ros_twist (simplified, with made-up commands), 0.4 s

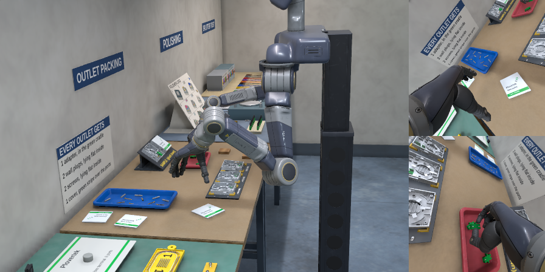R 447 -207 47, 0 -3 -100, 48 88 -3, 6, tips 18 31 107, 18 61 109, 6 43 67, -10 41 60, -21 40 55. L 354 359 165, 0 0 -100, -87 50 0, 96, tips 15 12 123, 21 -106 124, 4 -106 125, -13 -107 122, -28 -104 102. Base. Camera -10 1887 756, 20 -94 -28, -98 -19 -4

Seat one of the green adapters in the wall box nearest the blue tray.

right_twist: {linear: {x: -0.146, y: 0.233, z: -0.003}, angular: {x: -0.14, y: 0.04, z: 0.01}}
right_gripper: {position: 0.003}
right_thumb: {thumb_x: 0.000, thumb_y: 0.000, thumb_z: 0.000}
right_index: {index_x: 0.000, index_y: 0.000, index_z: 0.000}
right_middle: {middle_x: 0.000, middle_y: 0.000, middle_z: 0.000}
right_ring: {ring_x: 0.000, ring_y: 0.000, ring_z: 0.000}
right_little: {little_x: 0.000, little_y: 0.000, little_z: 0.000}
left_twist: {linear: {x: 0.000, y: 0.001, z: 0.000}, angular: {x: 0.00, y: 0.00, z: 0.00}}
left_gripper: {position: 0.096}
left_thumb: {thumb_x: 0.000, thumb_y: 0.000, thumb_z: 0.000}
left_index: {index_x: 0.000, index_y: 0.000, index_z: 0.000}
left_middle: {middle_x: 0.000, middle_y: 0.000, middle_z: 0.000}
left_ring: {ring_x: 0.000, ring_y: 0.000, ring_z: 0.000}
left_little: {little_x: 0.000, little_y: 0.000, little_z: 0.000}
cmd_vel: {linear: {x: 0.000, y: 0.000}, angular: {z: 0.000}}
